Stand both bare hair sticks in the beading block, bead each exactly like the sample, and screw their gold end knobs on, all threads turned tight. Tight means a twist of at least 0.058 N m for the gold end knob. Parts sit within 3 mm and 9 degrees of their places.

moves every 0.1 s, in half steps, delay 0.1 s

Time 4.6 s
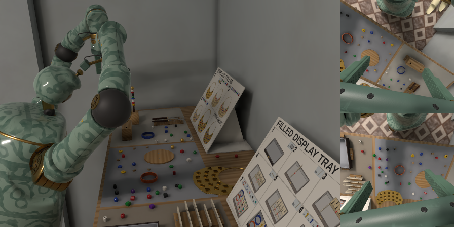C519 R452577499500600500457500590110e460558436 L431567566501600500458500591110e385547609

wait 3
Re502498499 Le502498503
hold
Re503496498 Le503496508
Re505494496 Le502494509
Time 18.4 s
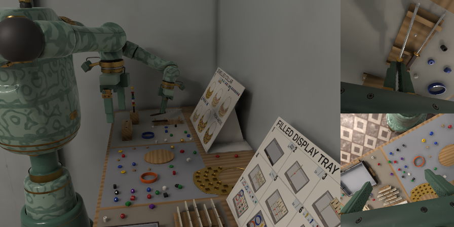C519 R456577482500600500513500599110e421515418 L482634650478597494530501405007e432548658

L467476475513438472500
L470480475516436475500
L473482478518436478500
L474484480522438480500
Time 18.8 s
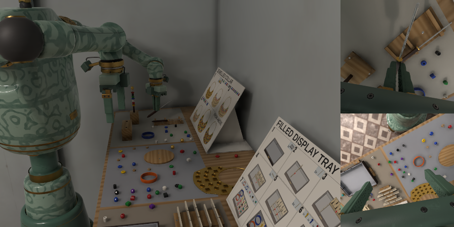C519 R455577482500600500513500599110e421515418 L476629644501600502573500432007e416539669

L474484480526438482500
L474486480527436486500
L477486480530436489500
L478488482531436494500
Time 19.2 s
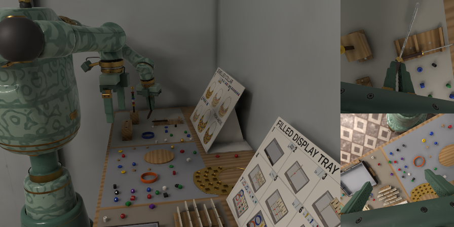C519 R455577482500600500513500599110e421515418 L471626641507598520594500466007e415539670

L476488483532436495500
L475488481533436500500
L475488481531438504500e562520462
L475488481532438508500e566510458
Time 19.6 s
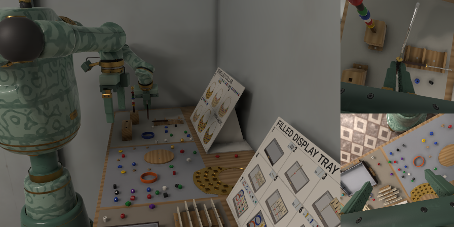C519 R455577482500600500513500599110e421515418 L466623637496591542599500511007e422545665

L474486483530436512500e568500454
L472486481528436516500e567494453
L474486483528436519500e563488454
L474486483526436520500e554488455
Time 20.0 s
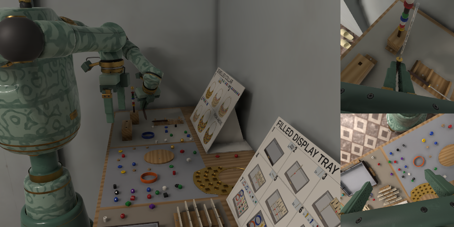C519 R455577482500600500513500599110e421515418 L461621633467579552585500553007e436546656

L472484481523438523500e543490461
L472484481520438525500e531498468
L471484479517438528500
L470484478514438527500
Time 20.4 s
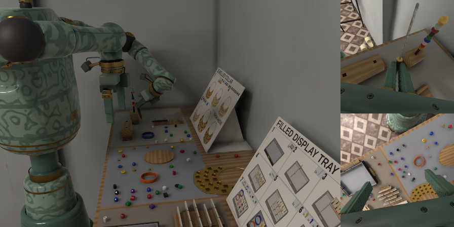C519 R455577482500600500513500599110e421515418 L455618630433562541552500585007e445544648

L467484477509438528500
L464484477507440528500
L464484477504444528500
L468486479501454524500
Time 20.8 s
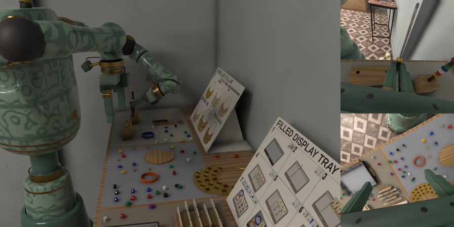C519 R456577482500600500513500599110e421515418 L447614624409542505506500600007e444549648

L474490483499466518500
L480500488500482510500
L488508494
L495506497500498500500
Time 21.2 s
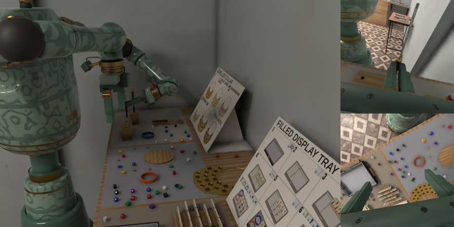C519 R455577482500600500513500599110e421515418 L443614621406534490490500599007e441551649

hold
hold
hold
L500504500
L498506501
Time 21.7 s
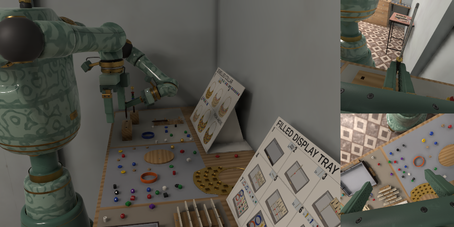C519 R455577482500600500513500599110e421515418 L443614621406534490489500599007e441552650

L498508501
L498510501
L498510501499502498500
L498510501
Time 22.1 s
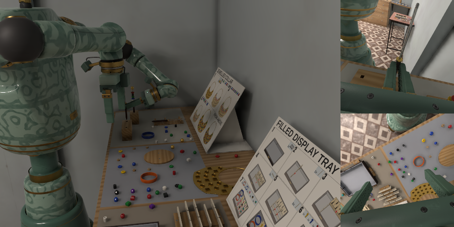C519 R455577482500600500513500599110e421515418 L443617621406534490489500599007e441553649

L500508500
L500508500
L500508500
L500508500
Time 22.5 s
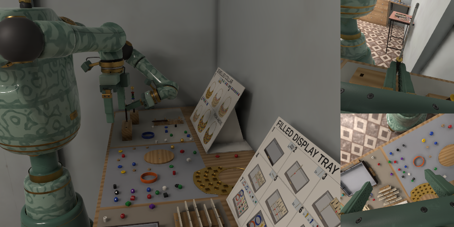C519 R455577482500600500513500599110e421515418 L443618622407534490490500599007e441554648

hold
L498502501
hold
hold
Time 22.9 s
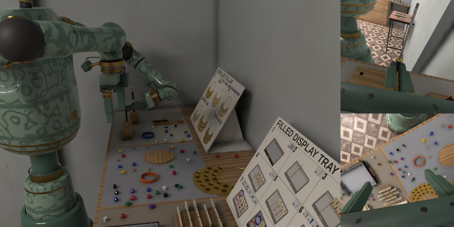C519 R456577482500600500513500599110e421515418 L443620622407534490490500599007e441554647

L500504500
L500512500
L499522498
L499530498
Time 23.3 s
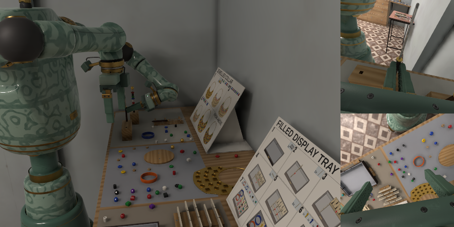C519 R455577482500600500513500599110e421515418 L443621622407534490490500599007e441555647

L500536500
L500536500
L498526501502500499500
L498514501502500499516
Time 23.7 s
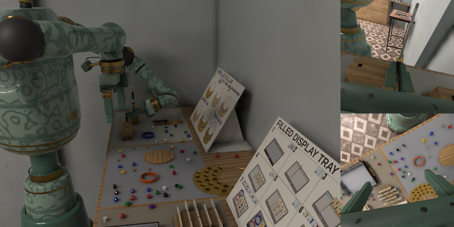C519 R455577482500600500513500599110e421515418 L443629621407534490490500599007e443560642

L500506500
L500502500
hold
hold
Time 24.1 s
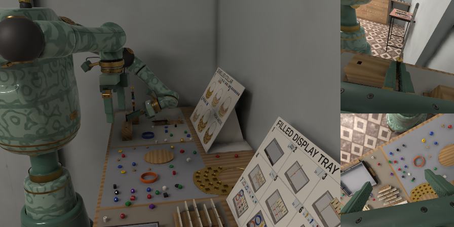C519 R455577482500600500513500599110e421515418 L443630622407534490490500599011e443561641

hold
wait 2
L508496501
L520492502499500498500
L537490509501500494500
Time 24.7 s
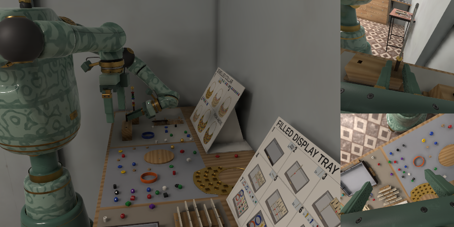C519 R455577482500600500513500599110e421515418 L444629622407535490490500599023e443561641

L552490518500500487500
L572494530502500470500
L589498542506500452500
L596502552509500440500
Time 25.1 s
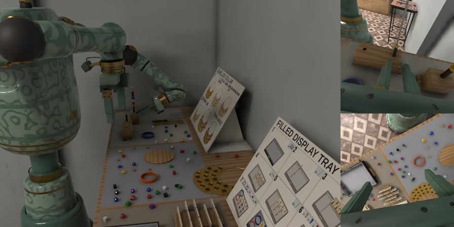C519 R456577482500600500513500599110e421515418 L457628626413548491490500599023e447558638

L597504553508500433500
L599506552507500434500
L594510549507500441500
L574518539507500457500
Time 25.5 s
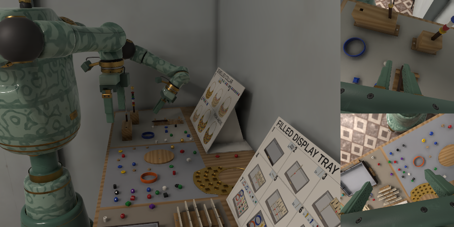C519 R455577482500600500513500599110e421515418 L477629637443582494490500599023e444552646

L551524526503500472500
L525526513502500486500
L508524504
L500514500500500497500
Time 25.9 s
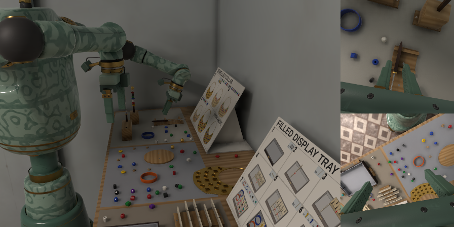C519 R456577482500600500513500599110e421515418 L486634642457590495490500599023e444553646

hold
hold
hold
L498508501
L498516501
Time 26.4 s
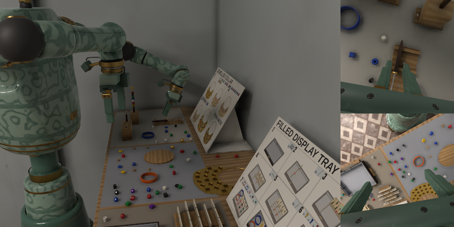C519 R455577482500600500513500599110e421515418 L486635642458591495490500599023e443554645

L498526501500502500500
L500530500
L498526501
L500518500500500500477
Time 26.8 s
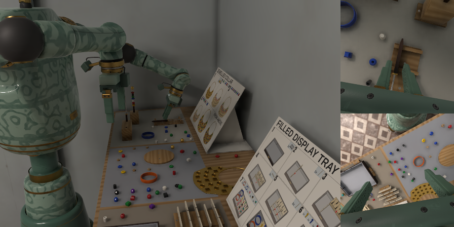C519 R455577482500600500513500599110e421515418 L486640642458591496490500600023e445557642

hold
L500502500
hold
L498498501
L498490501
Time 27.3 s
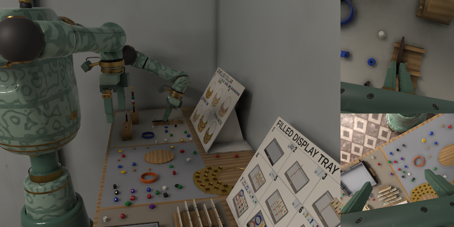C519 R455577482500600500513500599110e421515418 L486642642458590496490500600007e445558640

L500480500500502497500
L498464497501512494500
L491454495501524489500
L481450489500540480500
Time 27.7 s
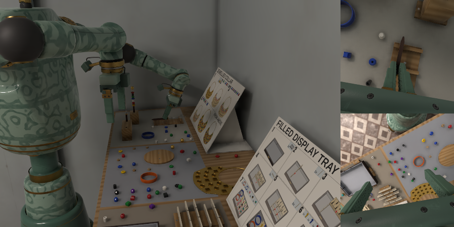C519 R456577482500600500513500599110e421515418 L486638642460591498494500600007e443555645

L475452481495552474500
L473456478492560471500
L473460478491562472500
L476464478486562473500
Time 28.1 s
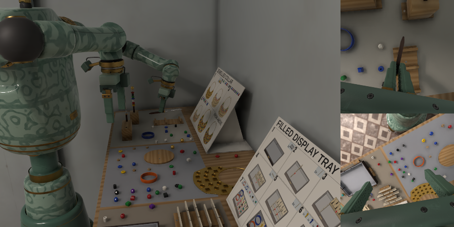C519 R455577482500600500513500599110e421515418 L482629639478597507529500596007e432547659

L477466480482562474500
L477470480479562476500
L477472477477562477500
L477474477475562481500
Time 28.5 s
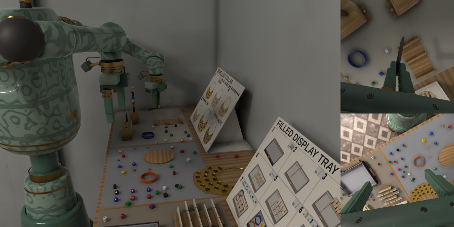C519 R455577482500600500513500599110e421515418 L477621634499600501568500573007e419539668

L477476477474562483500
L477480477470562485500
L477480474469562489500
L477482474468562495500
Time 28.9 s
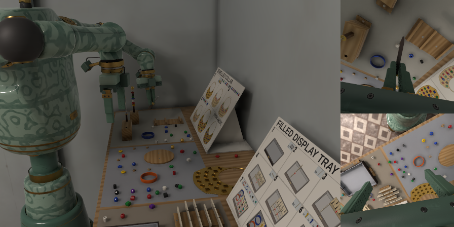C519 R455577482500600500513500599110e421515418 L472617629508598480593500536007e410533673

L477484474468562497500
L473488473467562500500
L472490471467564503500
L472492471468564507500
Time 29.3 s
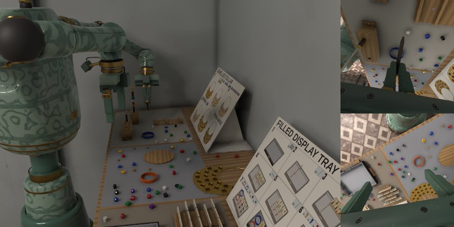C519 R455577482500600500513500599110e421515418 L467613624496590458600500492007e408532673

L474492470469562509500
L473494468471562512500
L470496468472562517500
L467498467476562521500
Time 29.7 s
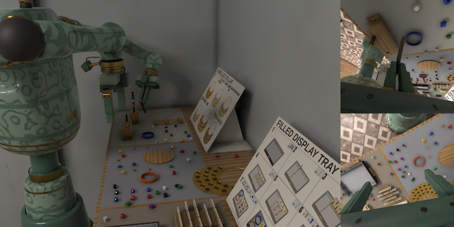C519 R455577482500600500513500599110e421515418 L461612618468578447586500448007e416539670

L466500466477564523500
L464502464481564525500e575528446
L462500461484562525500
L462500461488560527500
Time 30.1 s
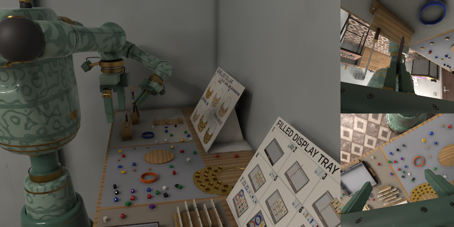C519 R456577482500600500513500599110e421515418 L453612609430559460549500413007e434547657

L462502464491554525500
L469504471495544519500
L476506478497532515500
L486512488499518508500
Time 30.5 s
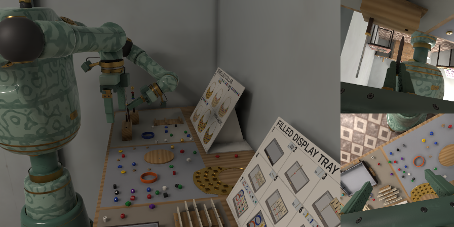C519 R456577482500600500513500599110e421515418 L447612603413546484519500402007e443550648

L495518497
L498514501500500500500
hold
hold
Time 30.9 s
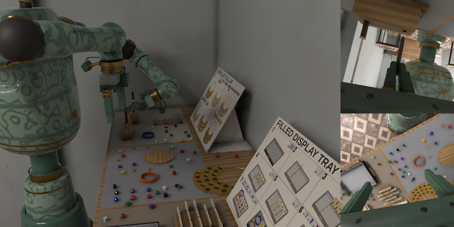C519 R456577482500600500513500599110e421515418 L445615602410542490511500401007e445552644

hold
L499500498
L499504498
L497508500499502498500
L497510500
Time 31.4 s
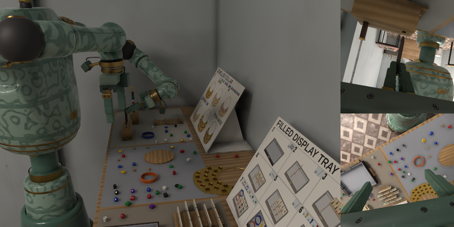C519 R455577482500600500513500599110e421515418 L445616601410542490511500401007e445553644

L497510500
L499510498
L499510498
L500510500502502499500
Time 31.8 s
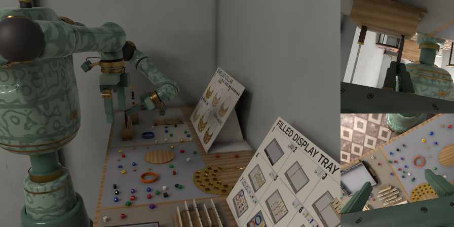C519 R455577482500600500513500599110e421515418 L444618601410543491510500400007e445554643

L498508501
hold
hold
hold
L500504500
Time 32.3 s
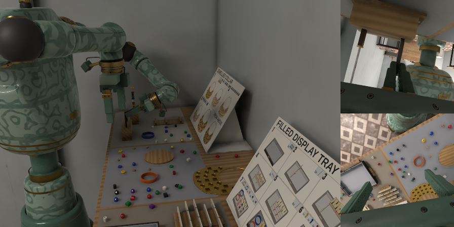C519 R455577482500600500513500599110e421515418 L444620601410543492509500400007e446554642

L500510500
L500522500
L500530500
L500536500
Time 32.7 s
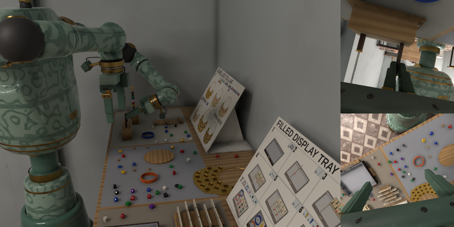C519 R455577482500600500513500599110e421515418 L444623601410543492509500400007e446556641

L499536498
L500526500
L500516500500498500516
L500508500
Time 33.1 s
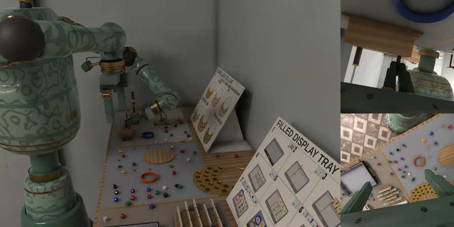C519 R455577482500600500513500599110e421515418 L444629601410543492510500400018e446560637

L500502500499500498500
hold
hold
hold
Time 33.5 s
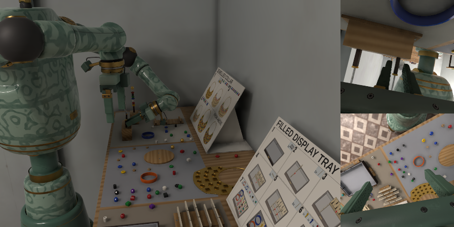C519 R455577482500600500513500599110e421515418 L444630601410543491509500400023e446560637

L508496501
L517492499
L524492489500504497500
L525494473501510494503
L519498450501526482500
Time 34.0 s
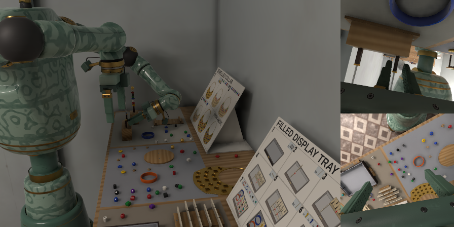C519 R455577482500600500513500599110e421515418 L448629601411544492509500400023e448559635

L513502432499540470500
L510504421496552462500
L508504420492556458500
L505504422487558457500
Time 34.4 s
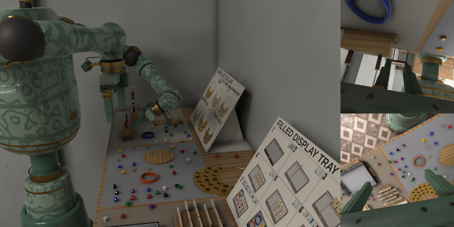C519 R455577482500600500513500599110e421515418 L451629588421560514482500402026e453558626

L502506428481558459500
L501506430478560462500
L500504432474560464500e510498467
L498504433470558468500
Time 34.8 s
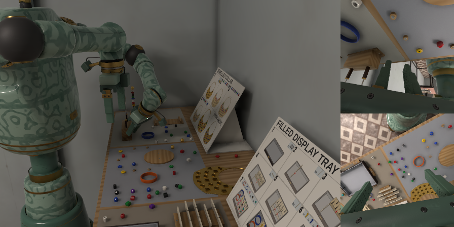C519 R456577482500600500513500599110e421515418 L452630572453582533442500418026e458555617

L499504434468558472500
L499504437463558476500
L498504436461558480500
L496504437459558484500
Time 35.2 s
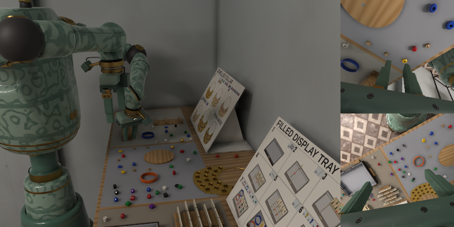C519 R455577482500600500513500599110e421515418 L452631558485596525413500450026e459555613

L498504436457558488500
L498504436455558492500
L497504434455558497500
L498506433456558502500
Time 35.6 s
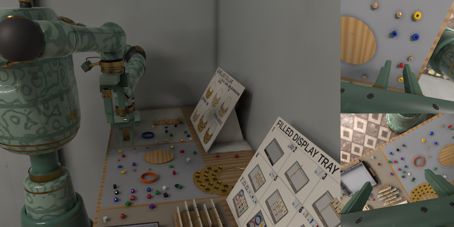C519 R455577482500600500513500599110e421515418 L451632544500600498400500492026e458557615

L499508430455558507500
L499512427459558512500
L499514427460554514500
L498520436468544515500
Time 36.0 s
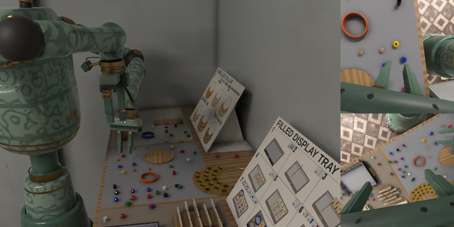C519 R455577482500600500513500599110e421515418 L451633529488595470406499534026e456561615

L502522450477532513500
L501524472486516508500
L501524492
L498516501498500501500
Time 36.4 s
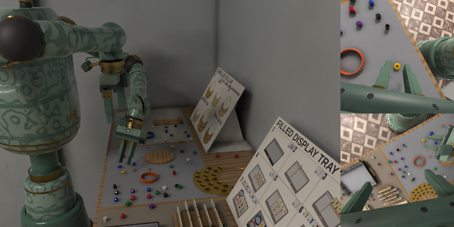C519 R456577482500600500513500599110e421515418 L450638518472587459417500556026e454566608

hold
hold
L497504500
L493510498
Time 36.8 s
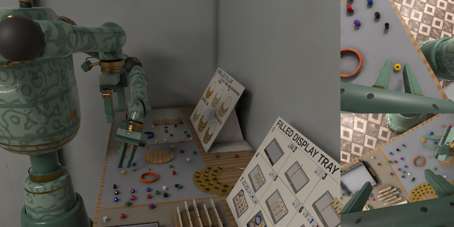C519 R455577482500600500513500599110e421515418 L450640518471586459418500557026e454567608

L492518496
L492524496
L494522499
L497514500
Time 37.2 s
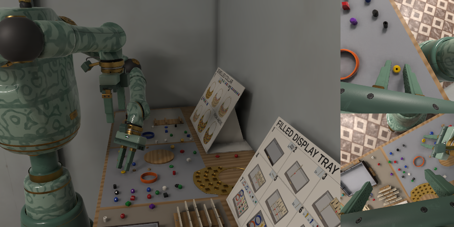C519 R455577482500600500513500599110e421515418 L449643517471586459417500556026e452569607

L500506500
L500502500
hold
L500500500500500500487
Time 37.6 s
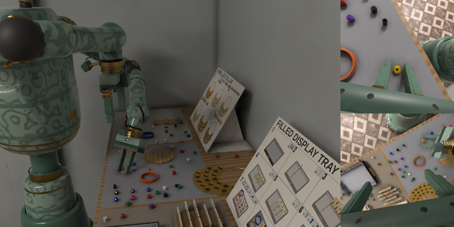C519 R455577482500600500513500599110e421515418 L449646517471586459417500557026e452570606

hold
hold
hold
hold
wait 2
